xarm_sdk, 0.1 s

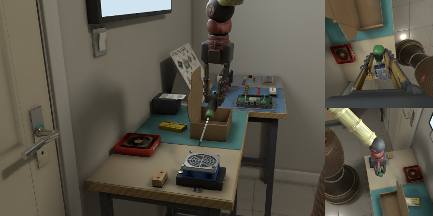R 560 -204 203, 7 -4 -100, -98 -17 -6, 32. Camera 104 754 506, 54 -78 -30, -83 -56 -3
arm.set_servo_cartesian([560.5, -204.0, 203.5, -176.3, -3.0, -80.1])
arm.set_gripper_position(209)

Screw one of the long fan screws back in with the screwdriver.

arm.set_servo_cartesian([562.7, -196.2, 197.9, -179.5, -6.2, -73.8])
arm.set_gripper_position(121)
